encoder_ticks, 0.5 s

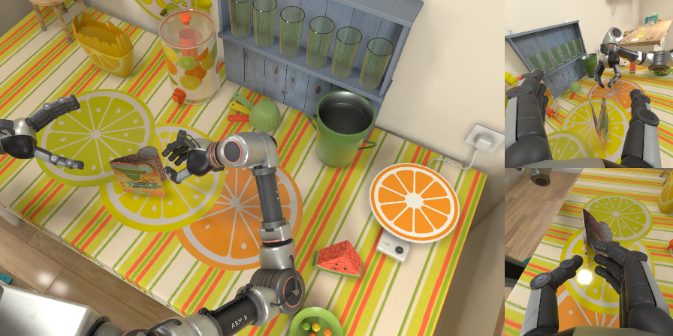R joints 45 34 -24 94 -84 90 -142, 547 -134 206, 2 81 -58, 100 2 5, 16, tips 0 -18 143, 23 16 146, 0 16 146, -23 16 146. L joints 36 31 -15 124 -100 58 -121, 499 64 335, 44 -89 -10, -86 -39 -32, 126, tips 0 76 145, 23 -74 147, 0 -74 147, -23 -74 147. Torso joints 587. Base. Camera 16 -477 1174, 50 13 -86, 24 -97 0
2563,2436,1779,3121,1094,3069,431,16,0,-18,143,23,16,146,0,16,146,-23,16,146,2454,2401,1882,3462,907,2707,667,126,0,76,145,23,-74,147,0,-74,147,-23,-74,147,587,0,0,2048

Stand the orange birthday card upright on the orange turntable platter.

2552,2424,1768,3132,1075,3049,440,19,0,-19,145,23,18,146,0,18,146,-23,18,146,2454,2401,1882,3462,907,2707,667,126,0,76,145,23,-74,147,0,-74,147,-23,-74,147,587,0,0,2048
